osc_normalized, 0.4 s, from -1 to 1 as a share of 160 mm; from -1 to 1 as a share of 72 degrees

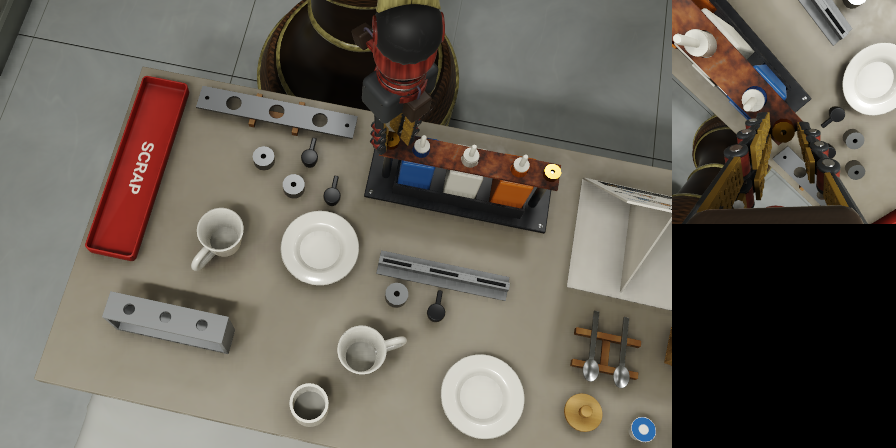R 476 352 151, 0 0 -100, 95 -30 0, 30. Camera 965 582 1221, -29 -19 -94, -57 82 0

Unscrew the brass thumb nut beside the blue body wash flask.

[-0.005, -0.003, 0.000, -0.002, 0.000, -0.678, 0.55]
